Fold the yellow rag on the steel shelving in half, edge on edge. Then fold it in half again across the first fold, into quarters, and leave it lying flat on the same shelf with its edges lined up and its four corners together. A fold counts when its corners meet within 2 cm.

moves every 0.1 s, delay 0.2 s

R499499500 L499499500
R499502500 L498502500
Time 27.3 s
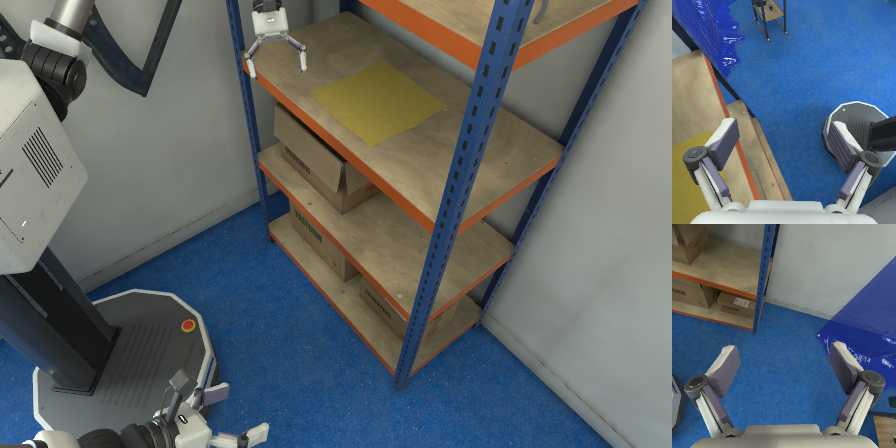C551 R468687310569552549569470435096e383597273 L470649476518566427402506481096e389582529

R499509500e503509502 L498509500e503509498
R499517500e503518502 L498518500e503518498
R499525500e504525502 L499525500e503524498
R499526500e505525502 L499526500e504524499
R499525500e505524502 L499525500e504523499
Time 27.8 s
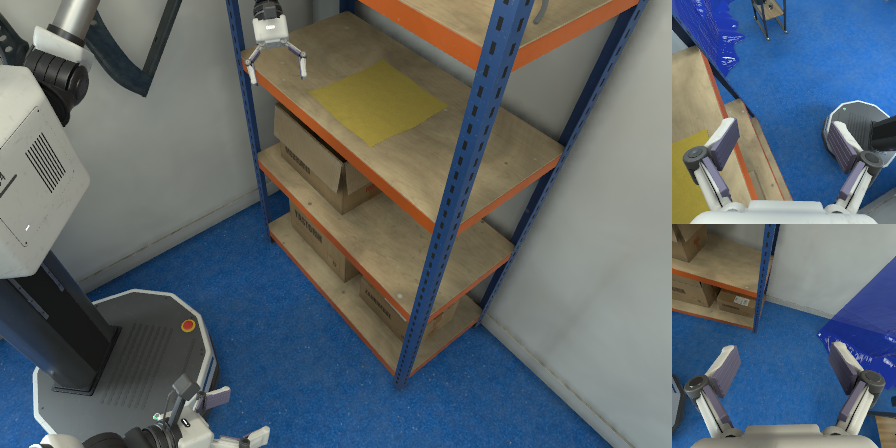C551 R468693310569552549569470435096e383600274 L470654476517566427402505481096e389586529

R498521500e503522502 L498521500e503522498
R498518500e501521501 L498518500e502520497
R498512500e498517501 L498512500e500517497
hold
hold
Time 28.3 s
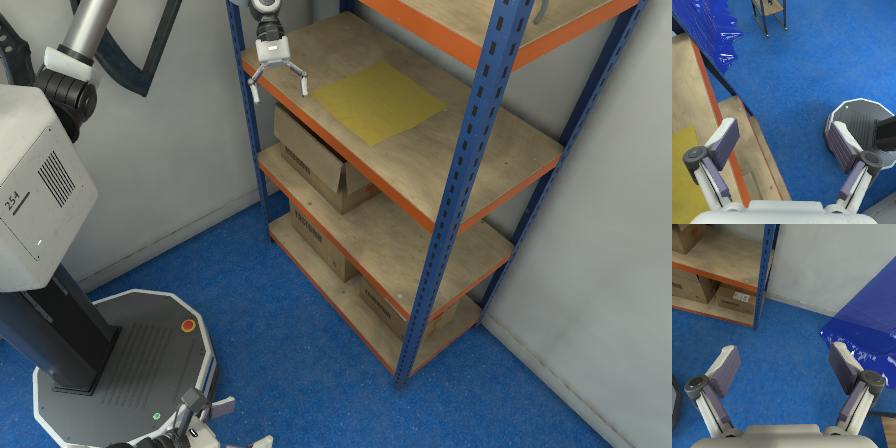C551 R468704310569552549569470435096e383612273 L470666476517566427402505481096e389597529

R499499500
hold
hold
L513505499499493501495
L527510499497485501490
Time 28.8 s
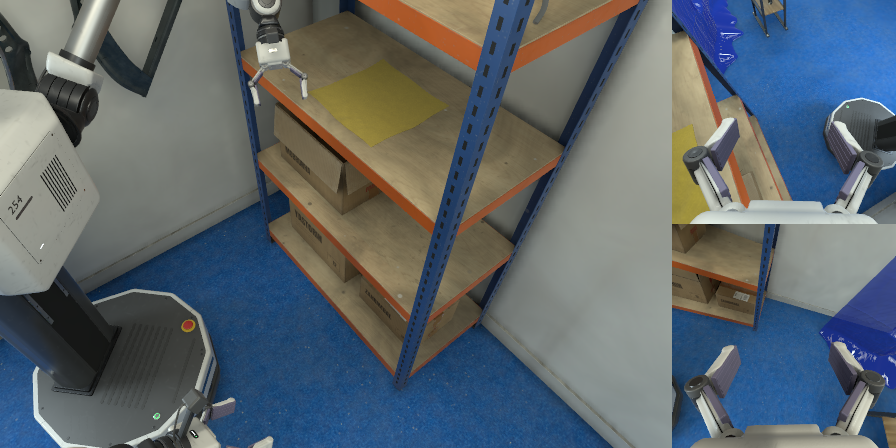C551 R468705310569552549569470435096e383614273 L470666476517566427402505481096e389599529

L536514499496481501500
L535514501497481501497
L529511503498483501500
L522508504499485500500
L519506505499487500500
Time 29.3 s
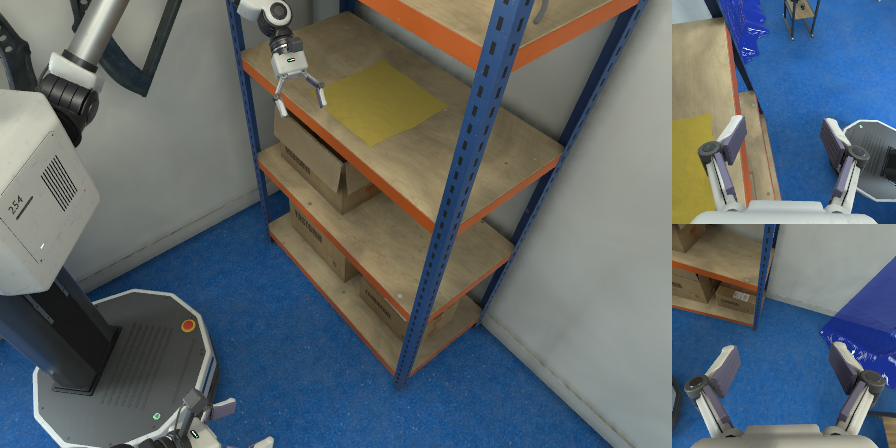C551 R468705310569552549569470435096e383614273 L484672476533564431409502458083e396600525

L519507505499487500492
L523508507499485500500
L527510509500482500495
L529509512500480500500
L528508514500479500495
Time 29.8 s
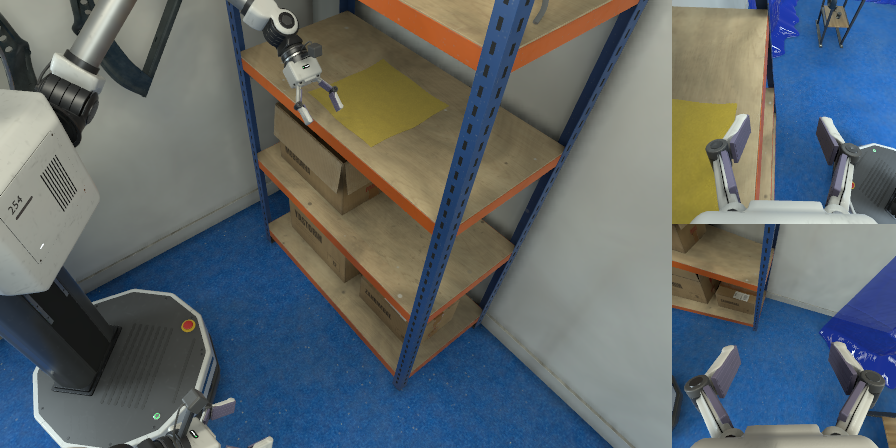C551 R468705310569552549569470434096e383614273 L496676479548563439422500438072e402601521

L527507516501479500500
L524506517501479500495
L523504518501479499500
L521502519501479499495
L518500520502480499500
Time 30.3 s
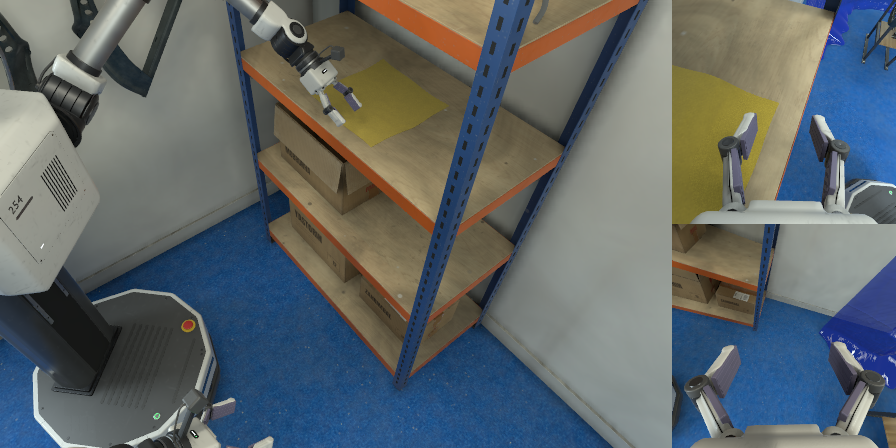C551 R468705310569552549569470435096e383614273 L510681486566564460448500415061e408601515

L516499520502480500495
L514497521502479500500
L513494521501479499495
L511492521501479499500
L508491520501480499495
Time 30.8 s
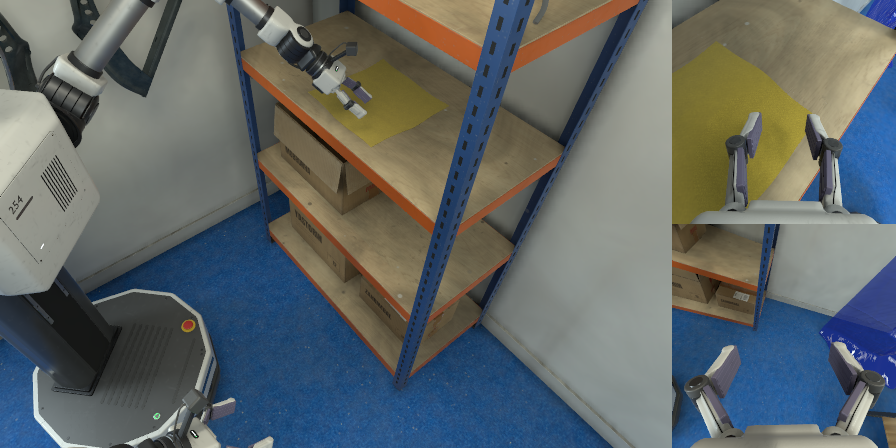C551 R468705310569552549569470435096e383614273 L519681496575564486480502402048e412601509

L505490519501480500500
L503488519501480500497
L500488515501483500500
L498489512501486499497
L498490509501488499500
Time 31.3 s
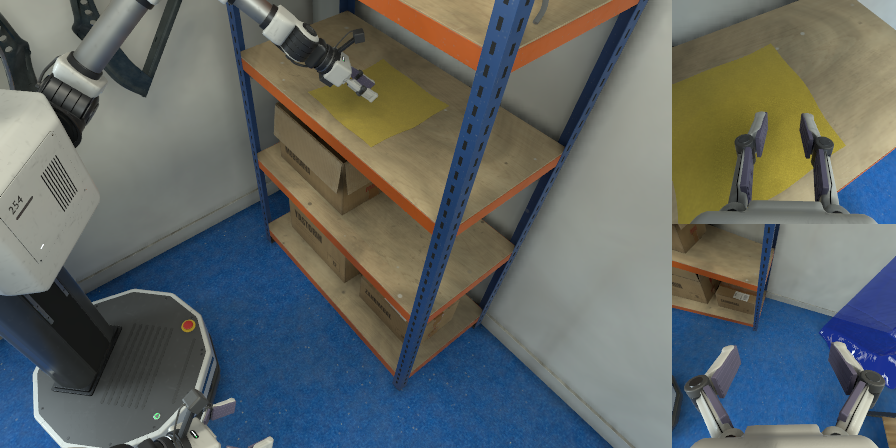C551 R468705310569552549569470435096e383614273 L522677506576564513514503401038e414599503

L498490509500488500495
L496486511500486500500
L493482512499483500494
L489478512499481499500
L487476511499480499497
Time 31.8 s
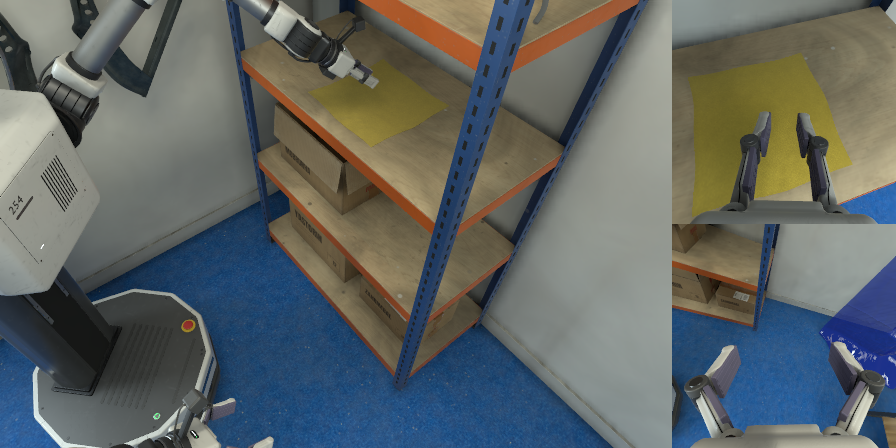C551 R468705310569552549569470435096e382614273 L521671511571564530536503407027e414596499

L487478508499483500500
L489482505498486500500
R499499501 L493489503
hold
hold
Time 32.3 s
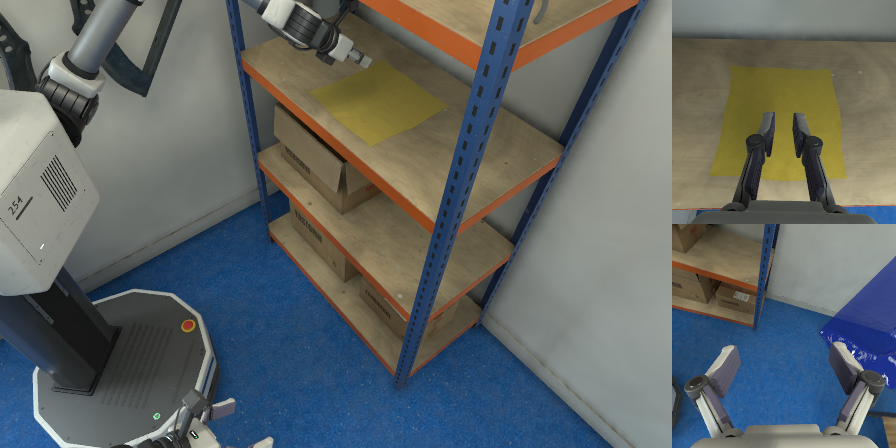C551 R468705310569552549569470434096e383614273 L516661515561564547561500421021e412592494

hold
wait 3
L498499501
hold
hold
hold
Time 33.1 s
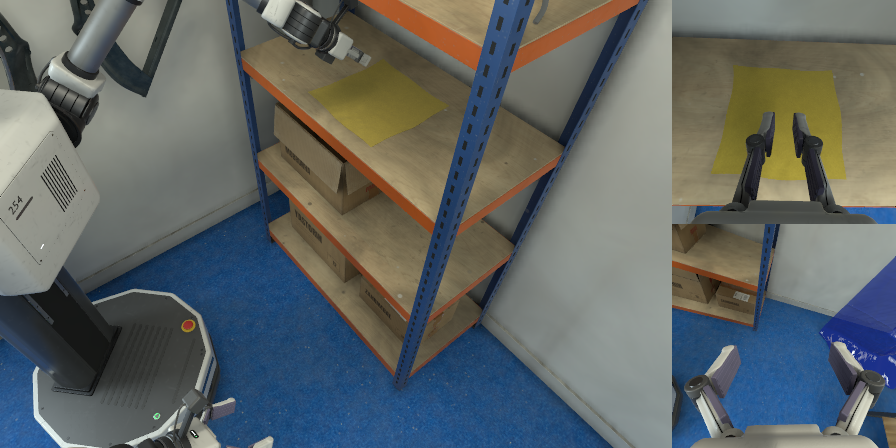C551 R468705310569552550569470435096e383614273 L516661515560564547561500421021e411591493

L516511495499499501500
L534523489498500503503
L545532484498500503500
L546533484498501503500
L544534485497501503500
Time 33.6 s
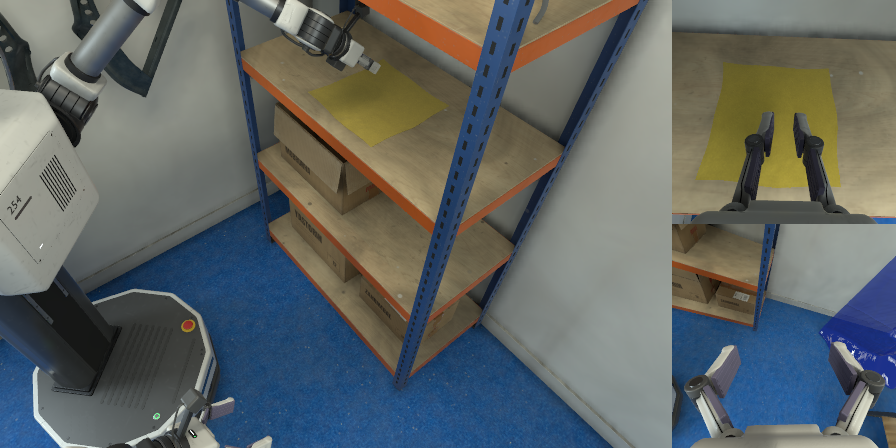C551 R468705310570552549569470434096e383614273 L524666512558567546562501421024e418596489

L541534486497501502500
L532533488498501501500
L522528491498501501500
L510516496
L503506498
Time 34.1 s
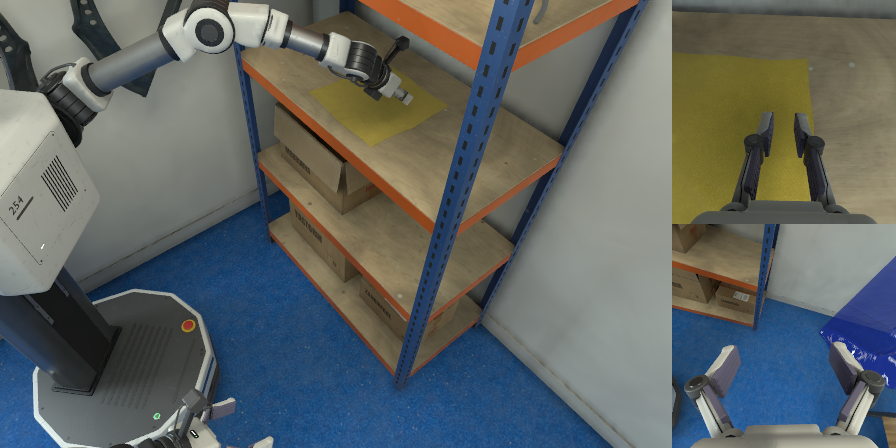C551 R468705310569552549569470434096e382614273 L544684506555572544562501421024e437620479

hold
hold
hold
L498509502
L497518503
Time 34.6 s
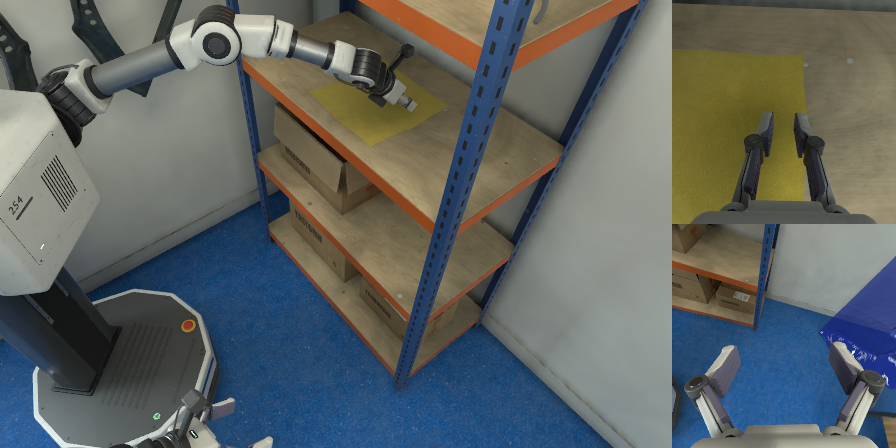C551 R468705310569552549569470434096e382614273 L546686505555572542561500421024e440626477

L496520503
L496516502
L497513501
L497513501
L497509502
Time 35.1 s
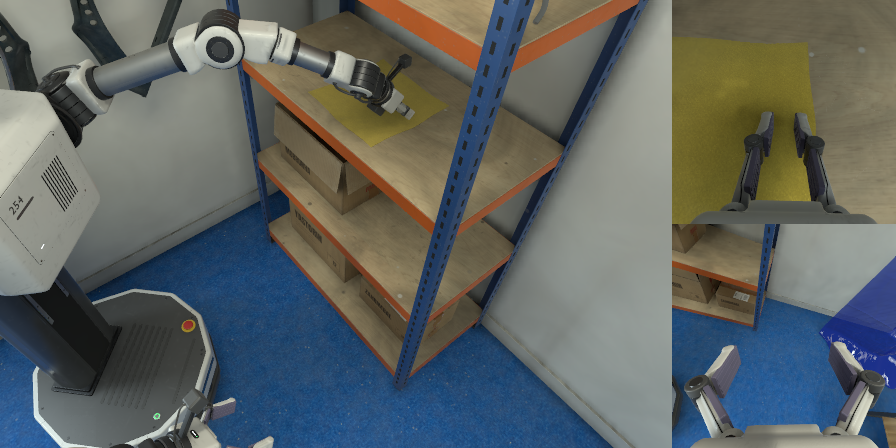C551 R468705310569552550569470435096e382614273 L546694506555572542561500421024e441629478

L496503504500500499492
L495503505500500500500
L495503506500500501490
L495503505500500501492
L495503505500500500493
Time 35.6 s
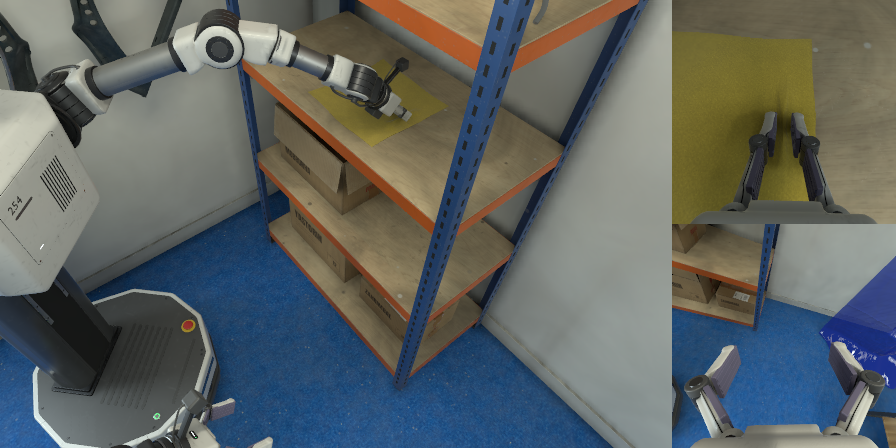C551 R468705310569552550569470434096e382614273 L545696506556571543561500421014e441629479

L495503505
L496503505500500501495
hold
hold
L497502502
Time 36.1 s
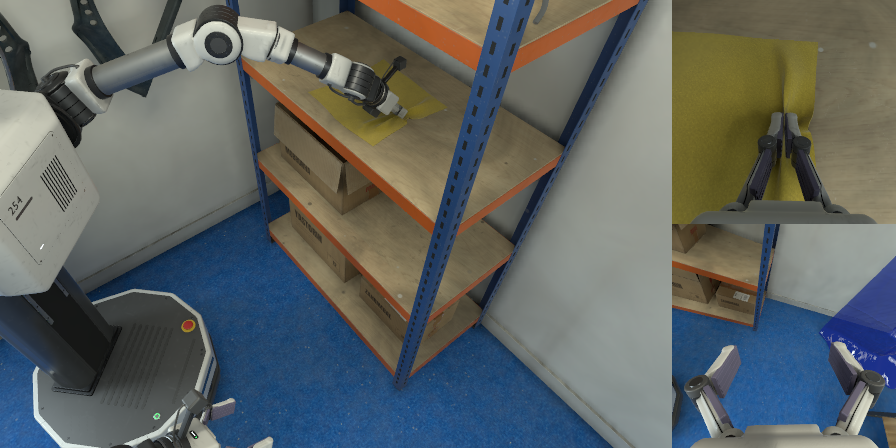C551 R468705310569552550569470434096e383614273 L544696508556571543561500421001e440628480

hold
hold
L496490504
L494478507
L491466512
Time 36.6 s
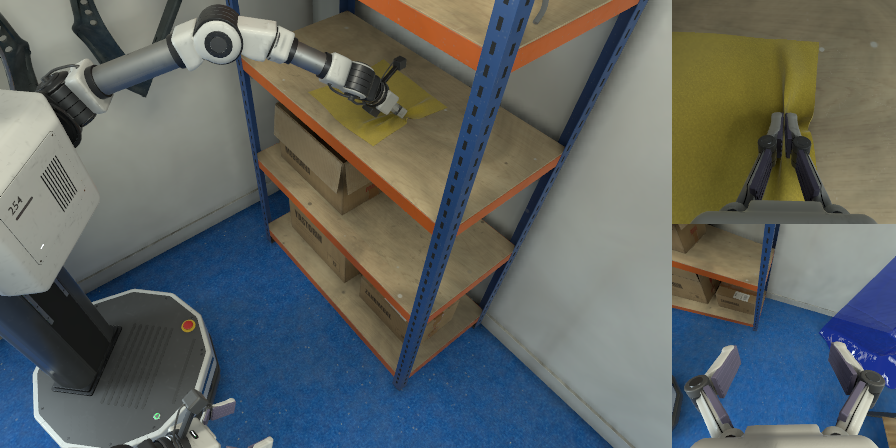C551 R468705310569552550569470435096e382614273 L543696508555572543561500421001e440627480

L486463517499499501500
L481463525
L477466531499500501500
L474473536499500501500
L473482537
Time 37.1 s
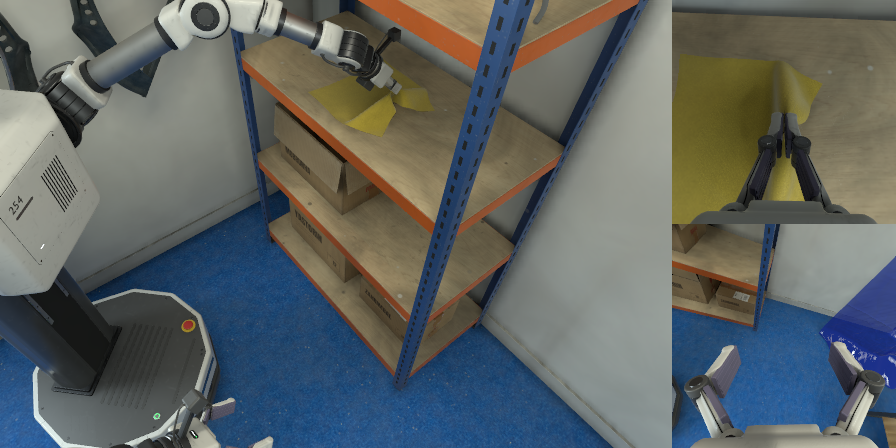C551 R468705310569552550569470435096e382614273 L538680516555572542561500421001e434617486

L473498537499500501500
L475514534499500502500
L476528533
L477535531
L478536529500500501500
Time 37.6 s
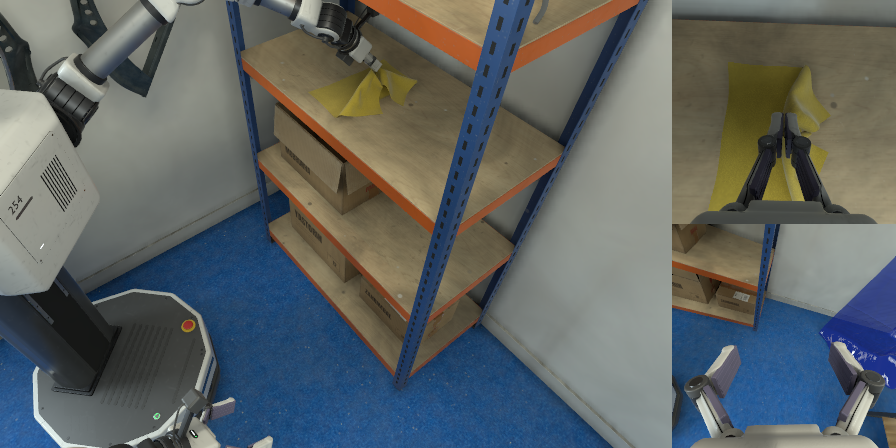C551 R468705310569552550569470435096e382614273 L525678534553574540561499421001e423608502

L482531523
L488519514
hold
hold
hold
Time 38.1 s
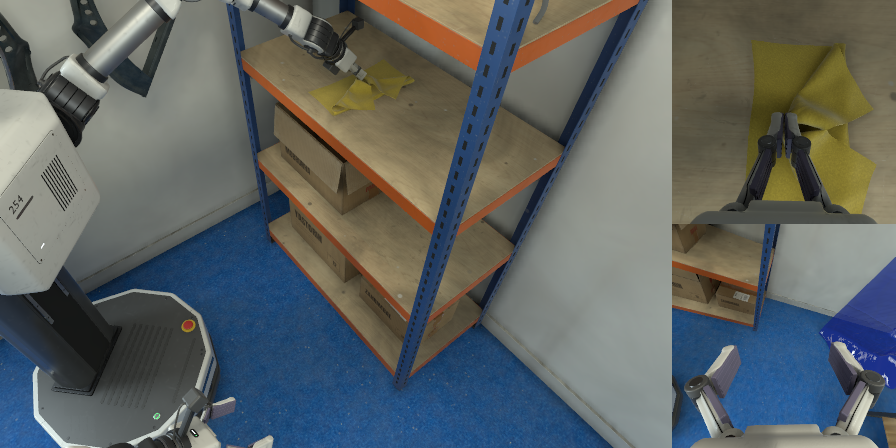C551 R468705310569552549569470435096e383614273 L517693545553575540561500420001e420614514

hold
L499500499499500501522
L500500497
L500497497
L500491497
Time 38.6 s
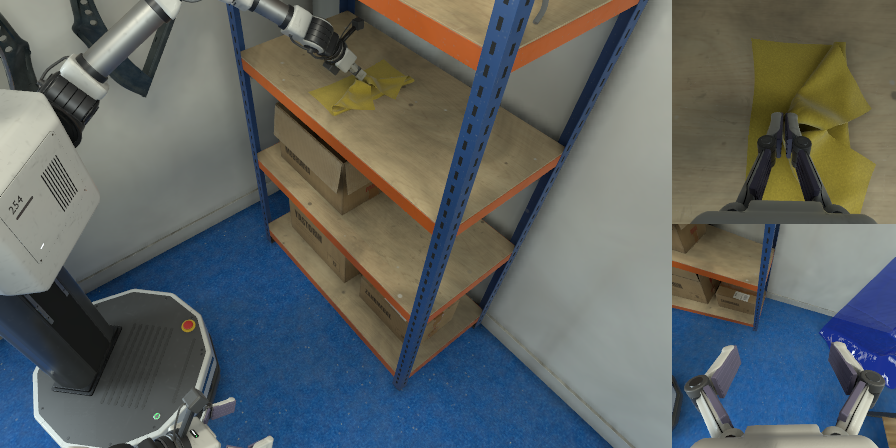C551 R468705310569552549569470435096e383614273 L517693545552576540561500421007e420614514

L502484495
L505479490500499500500
L511482478501495499500
L516488467501490498500
L520494459502487498500
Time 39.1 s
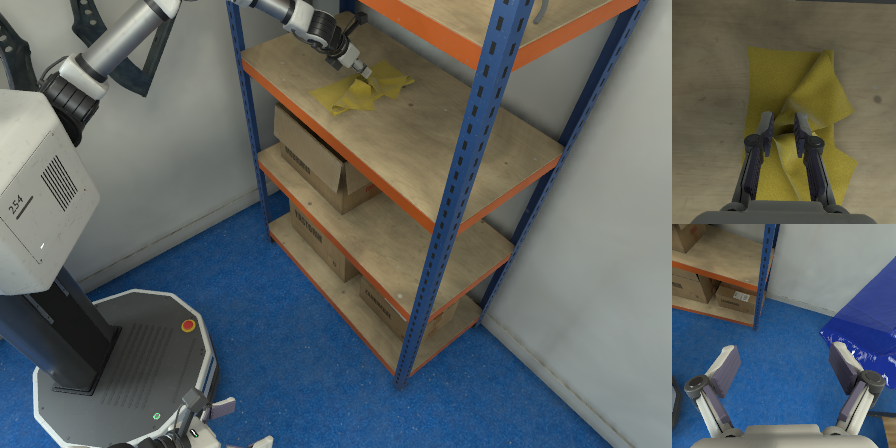C551 R468705310569552549569470435096e382614273 L520687542551576540562500421024e420612511

L520497458502486498500
L517499464502488498500
L513499473501491498500
L506499486
L501499495
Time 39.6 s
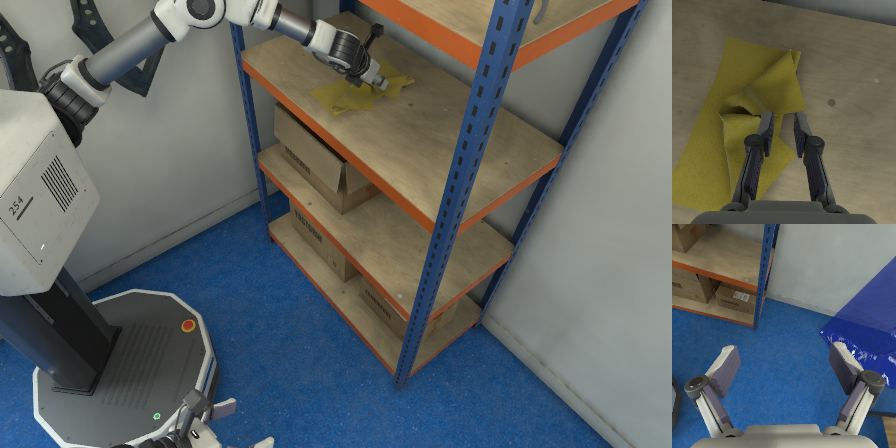C551 R468705310569552549569470434096e383614273 L529685523544573553577500436024e431614490

hold
hold
hold
L512510513504494501497
L523519525507489502500
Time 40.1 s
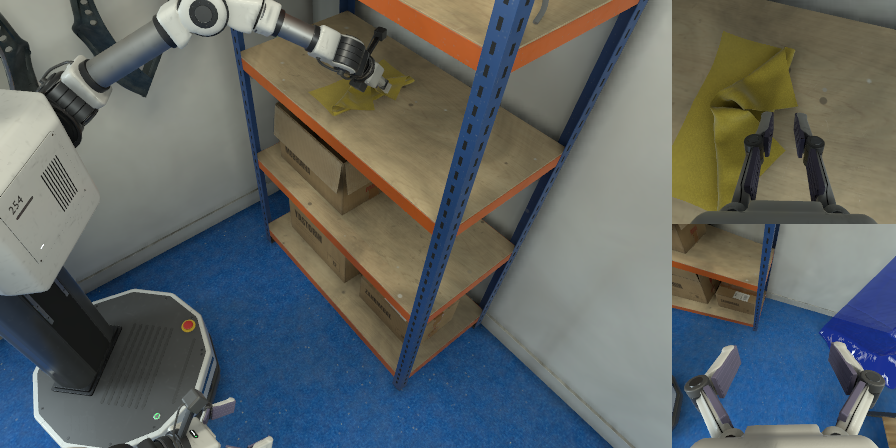C551 R468705310569552549569470434096e382614273 L531685521543573554578500438024e434616486

L524527526507488502500
L517524518506490501500
L506519509
L499513502
L495506501
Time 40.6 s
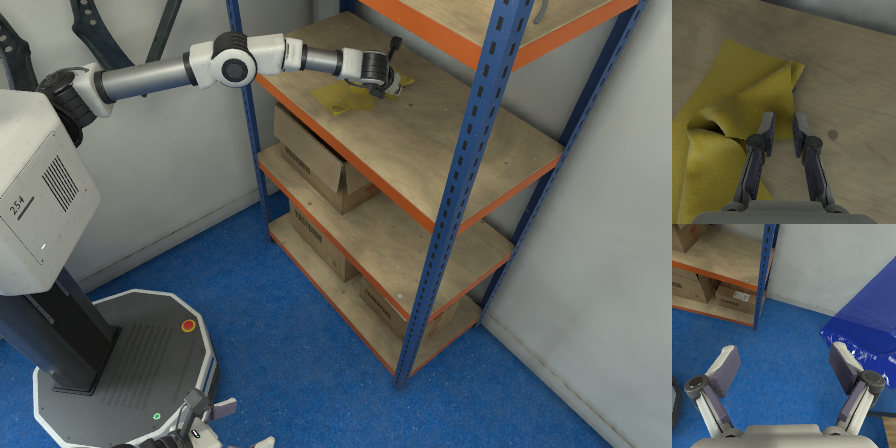C551 R469705310569552549569470435096e383614273 L540694530531569566587507451021e444643483

L493505502501500500492
L493504503
L493504503500500501490
L493504504499500501495
L493504504499500501494
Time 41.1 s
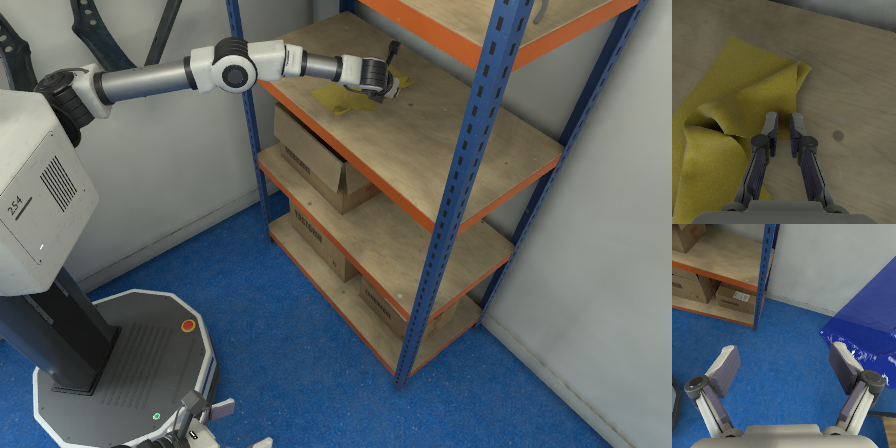C551 R468705310569552550569470434096e382614273 L539696530532567567587507451011e445647482

L493503504
L493503503
L494502503
L495500504
L497492505500501500500
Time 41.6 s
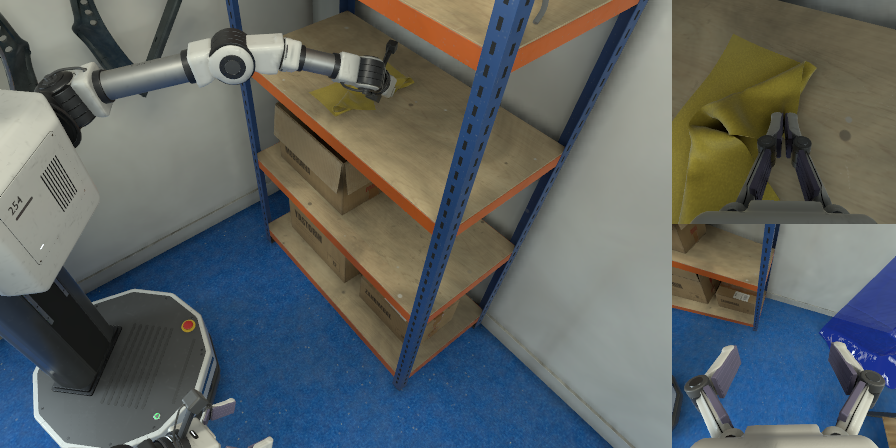C551 R468705310569552550569470435096e383614273 L537696531532568566587507451002e444642484

L498483506500502500500
L499483505
hold
hold
hold
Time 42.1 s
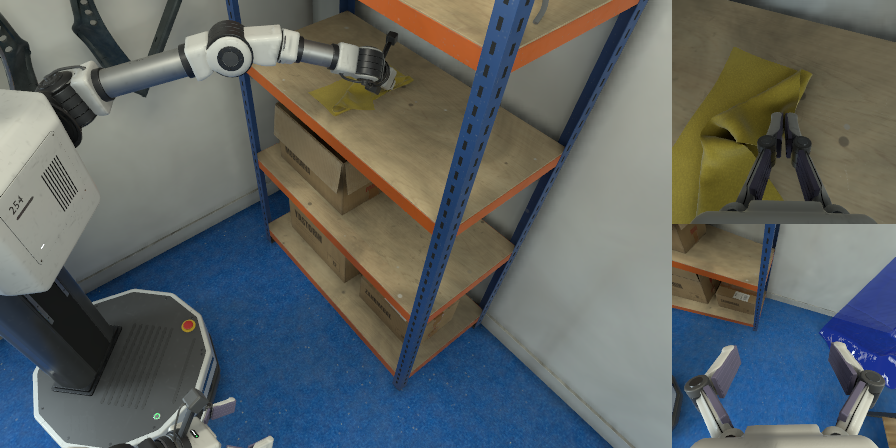C551 R468705310569552550569470435096e382614273 L537692533533568566586507449002e443638485

hold
hold
L496499500
L496499499
hold
hold
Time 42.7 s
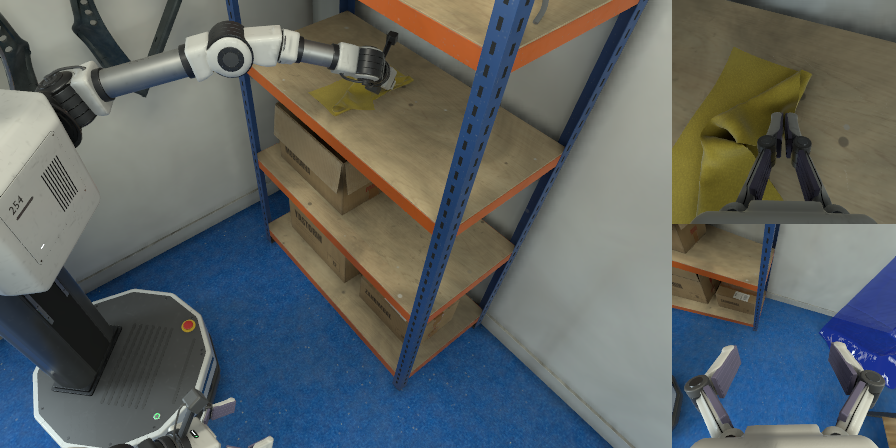C551 R468705310569552549569470435096e382614273 L537692533533568566586507449002e443638485

hold
L496485512501505498500
L494471526501510497500
L491468538501514496500
L490478543501516495500
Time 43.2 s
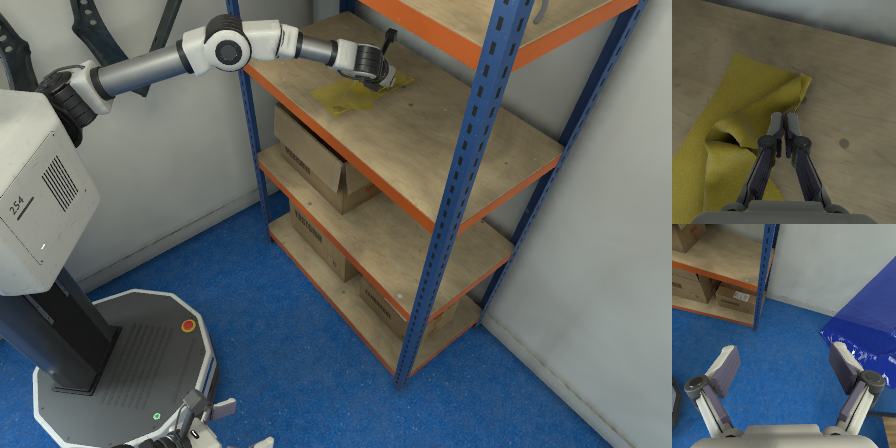C551 R468705310569552550569470435096e382614273 L537688536537566565584507446002e442635486

L491494546501517495500
L492508544500517496500
L493521541500515496500
L493525536500513496500
L493525527500510497500
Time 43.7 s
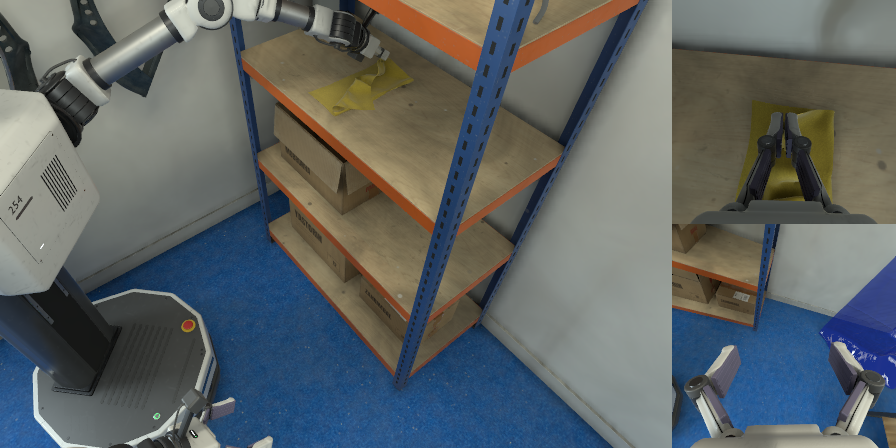C551 R468705310569552550569470435096e382614273 L533684557557563553566502425002e430624506

L495518517501507497524
L497510507501504498500
L499503500
L499500498
L497500501
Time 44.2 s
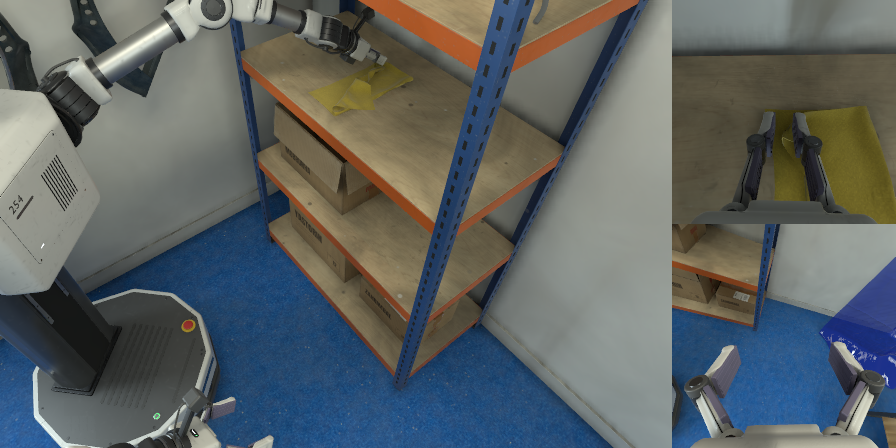C551 R468705310569552549569470435096e382614273 L532693567567560545556500417026e427630517

L491501511
L486501520500499500500
L490502522
L498502518500498500500
L505503513
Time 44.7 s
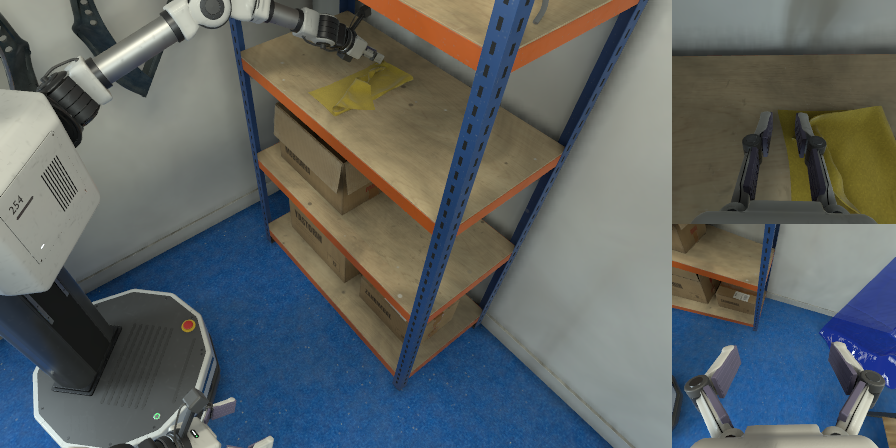C551 R468705310569552550569470435096e383614273 L529694572566560545556500417026e425631520

L509502509
L509502507500499500500
L508501505
L505490503
L501479499500500500497
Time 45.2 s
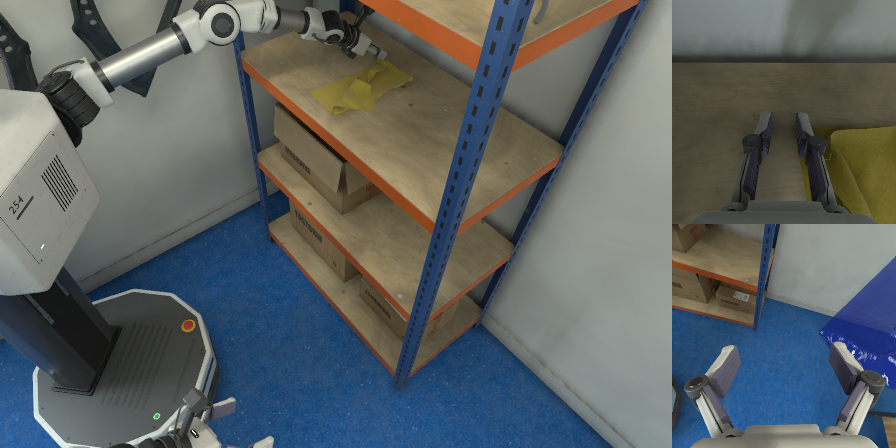C551 R468705310569552549569470435096e383614273 L533696579565560546558500419026e429641519

L492473485499501501497
L484474469498502503500
L478479458498503504500
L475485454497503504500
L475491453497503505500
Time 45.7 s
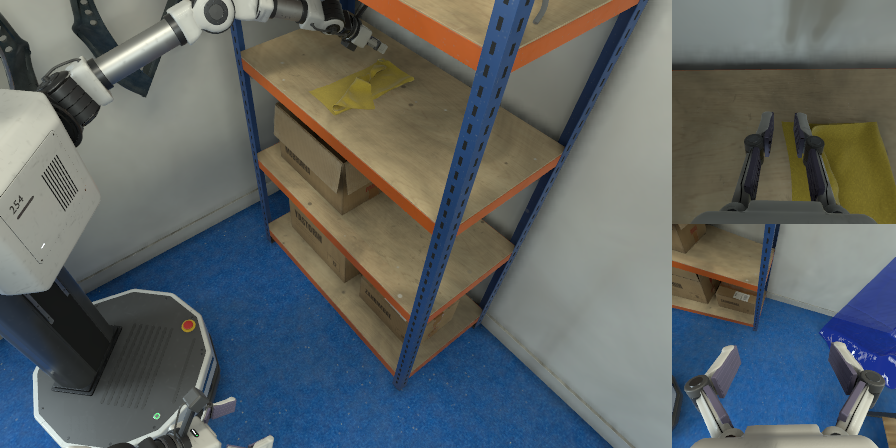C551 R468705310569552549569470435096e382614273 L531687572564563544557500418023e427633518

L475493453497503505497
L475495453497503505500
L474496453496503505500
L474496453496503505500
L475497454496503506500
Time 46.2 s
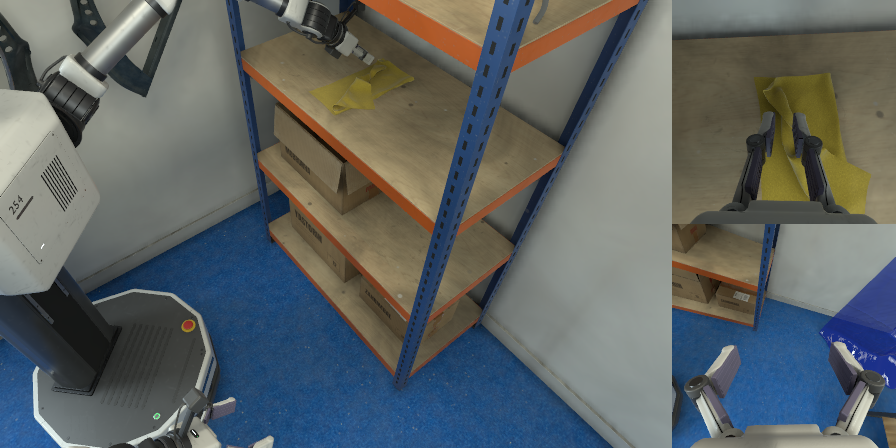C551 R468705310569552549569470435096e383614273 L520683549562569538552500415020e416613518

L478498459497502505500
L482499467497502504500
L489499481
hold
hold
